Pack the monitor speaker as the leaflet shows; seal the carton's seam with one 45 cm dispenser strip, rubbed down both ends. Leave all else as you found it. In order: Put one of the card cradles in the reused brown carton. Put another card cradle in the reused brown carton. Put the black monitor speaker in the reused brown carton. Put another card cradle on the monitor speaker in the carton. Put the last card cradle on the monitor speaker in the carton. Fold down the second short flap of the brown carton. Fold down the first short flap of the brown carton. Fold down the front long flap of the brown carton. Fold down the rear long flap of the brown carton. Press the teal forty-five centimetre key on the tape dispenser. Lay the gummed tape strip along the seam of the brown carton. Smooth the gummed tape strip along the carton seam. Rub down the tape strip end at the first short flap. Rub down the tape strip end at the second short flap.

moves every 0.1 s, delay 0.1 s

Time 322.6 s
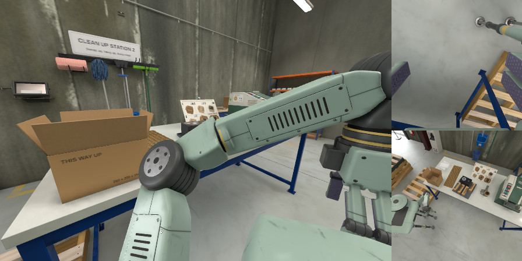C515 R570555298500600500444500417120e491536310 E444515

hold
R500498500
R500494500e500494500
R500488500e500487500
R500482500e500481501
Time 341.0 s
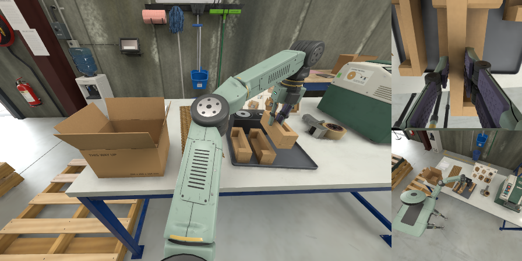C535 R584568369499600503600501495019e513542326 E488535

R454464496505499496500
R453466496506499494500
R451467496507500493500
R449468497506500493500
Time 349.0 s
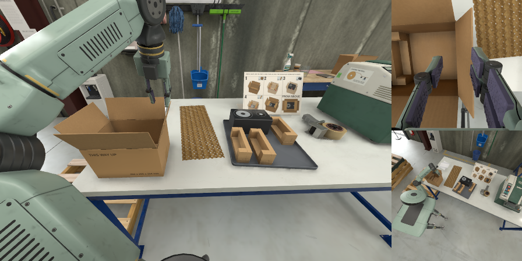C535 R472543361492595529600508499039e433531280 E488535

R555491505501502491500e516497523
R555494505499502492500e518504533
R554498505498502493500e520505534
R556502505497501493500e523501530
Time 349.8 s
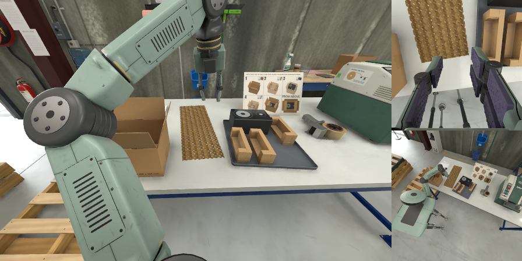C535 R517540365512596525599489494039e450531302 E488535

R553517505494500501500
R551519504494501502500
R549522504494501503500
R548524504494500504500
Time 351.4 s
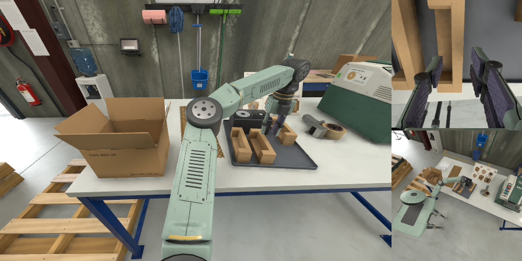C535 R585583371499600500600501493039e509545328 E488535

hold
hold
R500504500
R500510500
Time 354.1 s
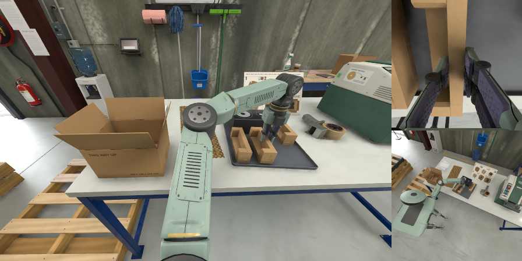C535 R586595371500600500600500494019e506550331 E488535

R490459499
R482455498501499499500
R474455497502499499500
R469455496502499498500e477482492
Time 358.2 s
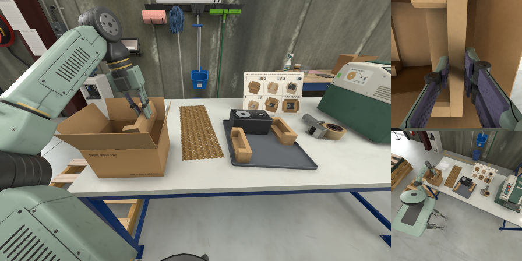C535 R456556357517598505598482503019e425545281 E488535

R502531500498501497500e492508489
R503534500500500495500e489515490
R503535500500500495500
R503528500500500495500
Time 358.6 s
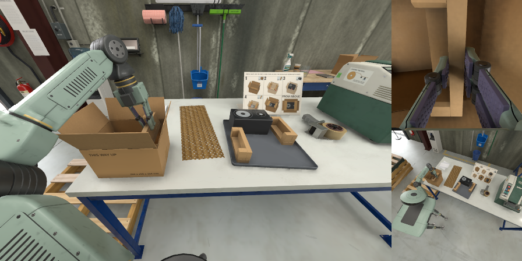C535 R457569358523597502597477503019e423549279 E488535

R502517500500500497500e495506494
R501508500
hold
hold
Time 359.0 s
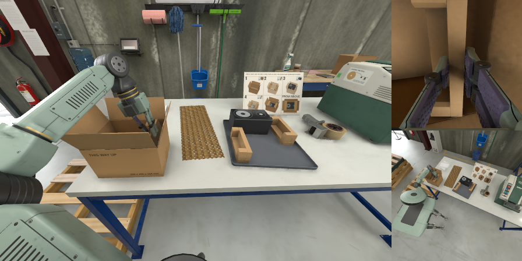C535 R458576358526597501596474503019e420553277 E488535

hold
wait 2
Re501493496
Re504481490
Re507472486
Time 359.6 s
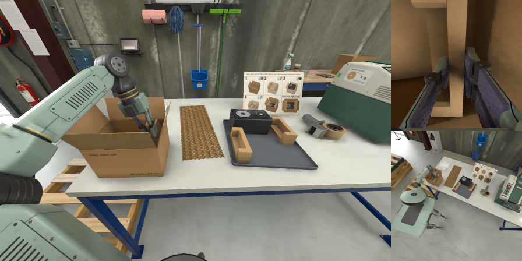C535 R458576358526597501596474503019e420552277 E488535

Re510469486
Re512468487
Re514469488
Re513474491
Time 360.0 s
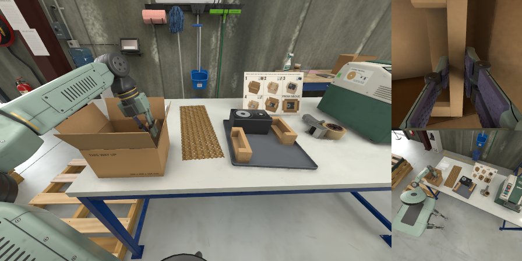C535 R458576358526597501596474503019e424540272 E488535

hold
hold
hold
R501507500500500499500e494509501
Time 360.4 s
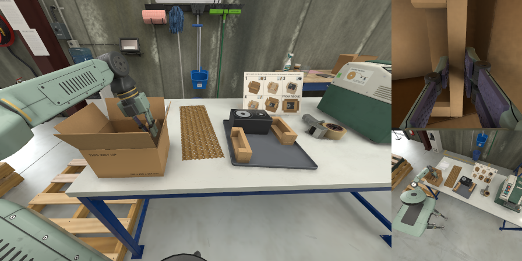C535 R458576358526597501596474503019e427534269 E488535

R502515500500500498500e488521502
R503528500500500496500e481536504
R504534500500500496500e479544505
R505530500500500497500e483540505
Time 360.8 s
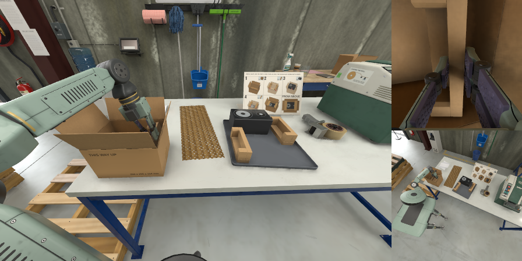C535 R459580358528596502596472503019e423541270 E488535

R506523500e490527504
R505515500e496512501
R505512500500500500510e498505500
R503507500500500500508
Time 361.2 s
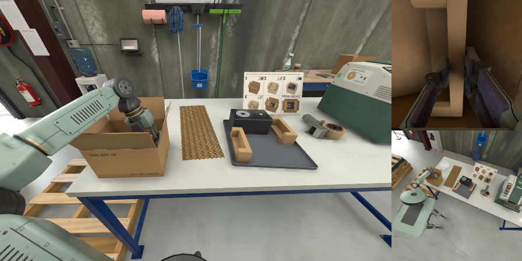C535 R461592358531595501595469503019e418553272 E488535

hold
hold
hold
hold
hold
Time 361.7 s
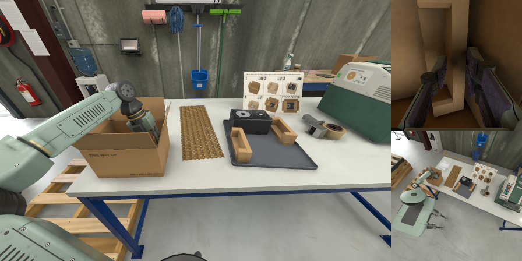C535 R462594358531595501595469503027e418554272 E488535

hold
R499495500
R498490500
R497484500
R495480500
R488471500
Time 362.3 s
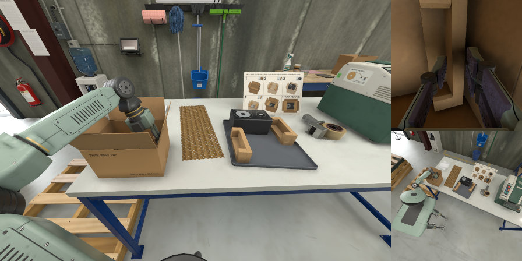C535 R461592358531595501595469503027e419552272 E488535

R480463500
R476457499
R477460499
R483470500
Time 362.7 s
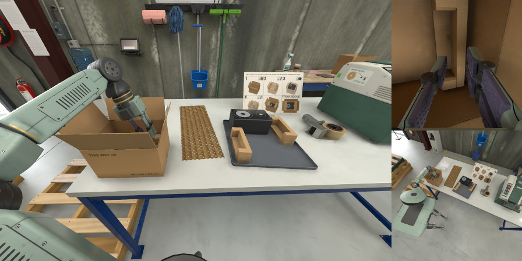C535 R454576358531595502595469503027e421547272 E488535

R489482500
R495492500
hold
hold
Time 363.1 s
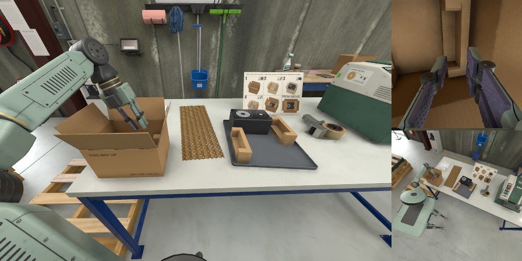C535 R449567357531595501595468503027e423543273 E488535

hold
R500507500500500502473
R500513500500500504500
R501519500500500505500
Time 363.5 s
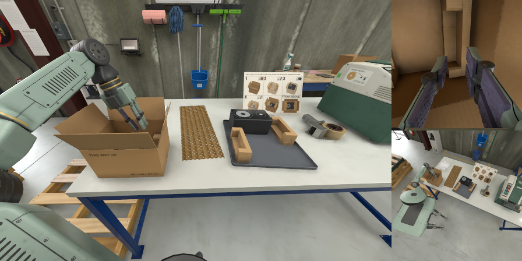C535 R449568358530595501595469503026e423543273 E488535

R502522500500500505500
R503523500500500504500
R504523500499500503500
R506522500
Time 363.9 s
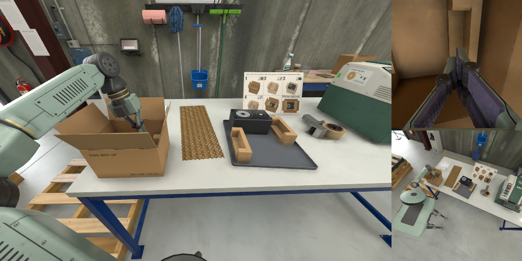C535 R450578357524597501597476503000e422545272 E488535

R507523500
R507524500
R507527500
R507529500
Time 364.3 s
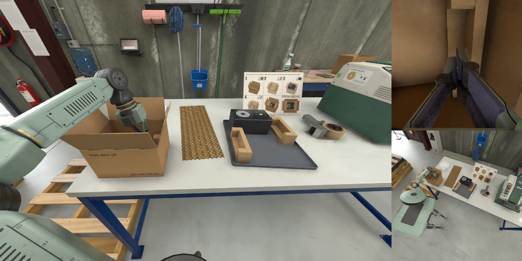C535 R452588358523597500597477503000e420549272 E488535

R508529500
R509522500
R511512501
R512506500
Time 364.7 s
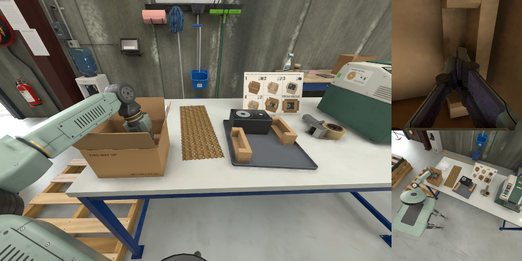C535 R456598358523597500597477503000e418553271 E488535

R511504500
R510503500
R509502500
R506501500
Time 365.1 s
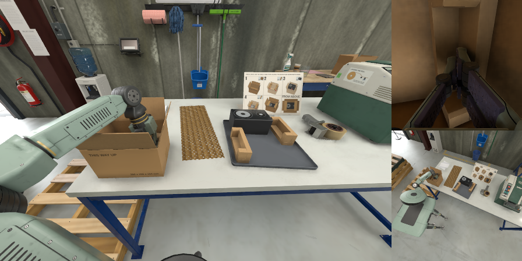C535 R460599358523597501597477503000e418553272 E488535

hold
hold
hold
R494497500
R488492500
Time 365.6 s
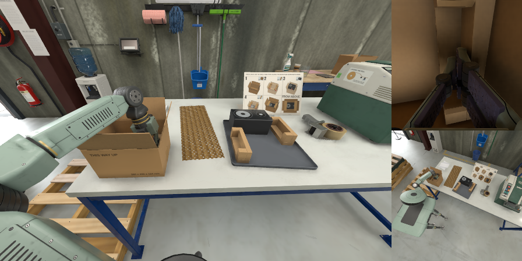C535 R461600358523597500597477503000e418553273 E488535

R482483500
R479473499
R481460499
R485450500
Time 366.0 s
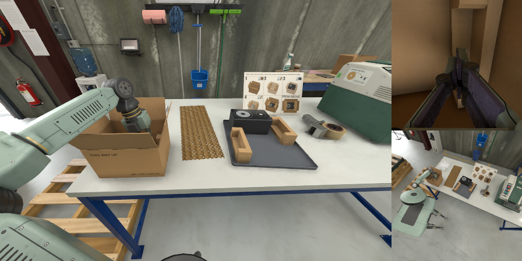C535 R455593358523597500597477503000e419551271 E488535

R490448500
R491452500
R493465500
R496479500
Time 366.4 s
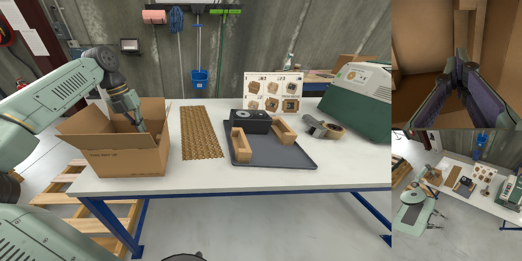C535 R450573357523597501597477503000e423543272 E488535

R498490500
hold
hold
hold
R504495498501501501540
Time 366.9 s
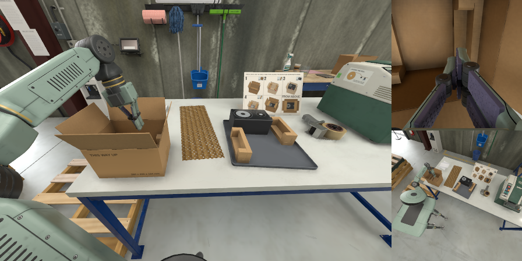C535 R448567357523597501597477503000e424541274 E488535

R509488496502501501500
R518477493504501501500
R527469490505502501500e505489493
R534464486506503501500e504491496
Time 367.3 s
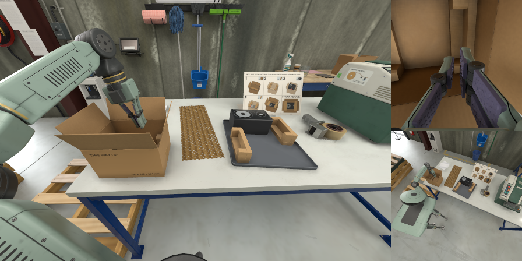C535 R452562356522598503598478501013e425538272 E488535

R538463484507503502500e506489495
R542466483507503502500e505491498
R545470482507503502500e504495501
R545479482506503501500
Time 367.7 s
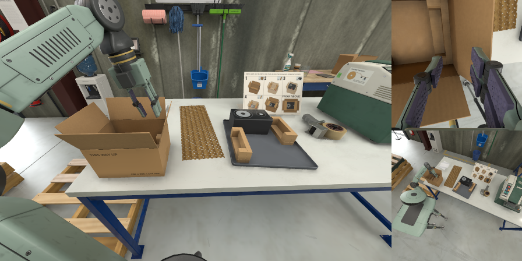C535 R465549351519597511598481496040e427534270 E488535

R542487483505502501500
R533493486503502501500e503498503
R521497492502501500500e499507511
R510500497e498508510
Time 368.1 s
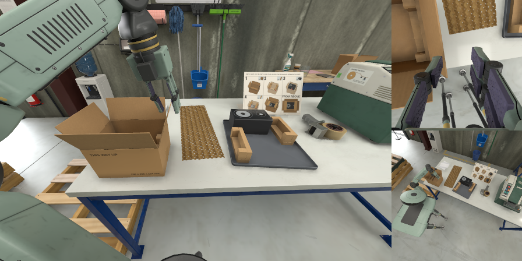C535 R484541343517597519598485491040e429531270 E488535

Re499503504
hold
hold
hold
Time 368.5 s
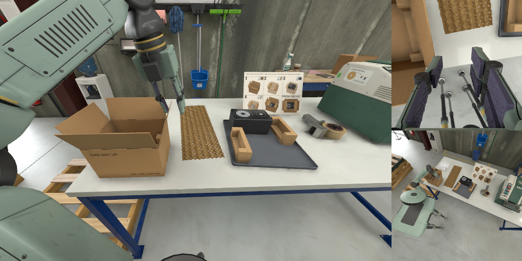C535 R487541342517596520598484491040e429533272 E488535

B500498500
B501494500
B502488500
B504483501
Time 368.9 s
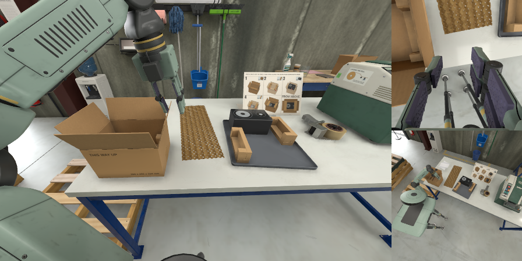C535 R487541342518596519598484491040e429533272 E488535

B504478501
B505474501
B505469501
B506466501
